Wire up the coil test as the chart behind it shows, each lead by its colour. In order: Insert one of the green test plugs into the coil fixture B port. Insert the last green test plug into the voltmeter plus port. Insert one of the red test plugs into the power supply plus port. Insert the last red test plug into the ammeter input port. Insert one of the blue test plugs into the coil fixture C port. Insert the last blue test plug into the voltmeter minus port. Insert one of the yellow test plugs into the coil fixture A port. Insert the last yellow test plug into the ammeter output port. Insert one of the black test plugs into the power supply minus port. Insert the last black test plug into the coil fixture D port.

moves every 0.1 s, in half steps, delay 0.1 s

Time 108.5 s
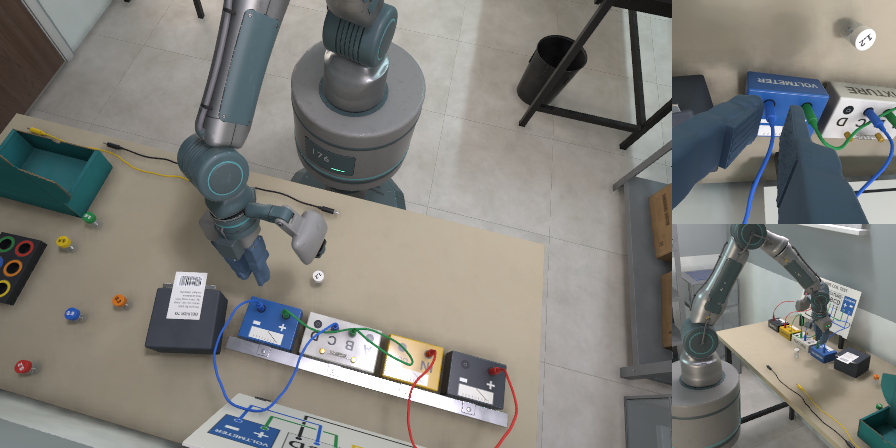C565 R475677308518594470590472467020e499556392

R491468548517522472500
R491470548517522472500
R488472549517522472500
R486474550517522472500
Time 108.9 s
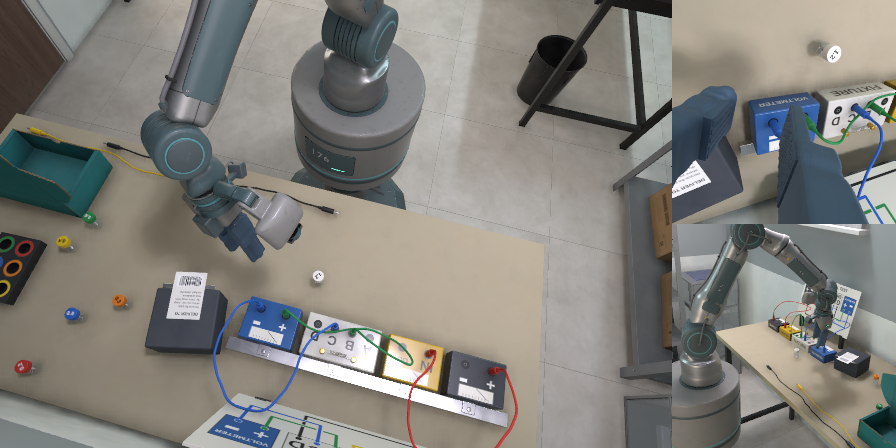C565 R473671317532592476577460450038e497555396

R485476552517522472500
R487482553517524472500
R487490553517524472500
R487498553517522472500
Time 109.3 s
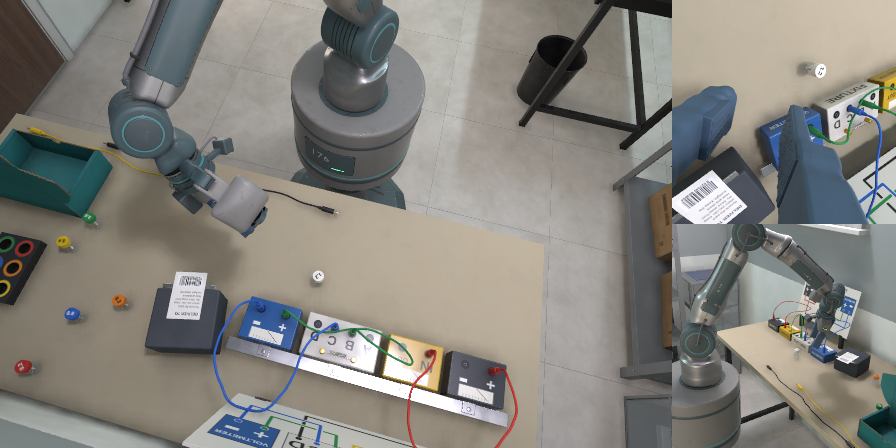C565 R469667328546587480559454433038e492556399

R487506553517522472500
R488514551517522472500
R487524546517522472500
R489530543517522472500
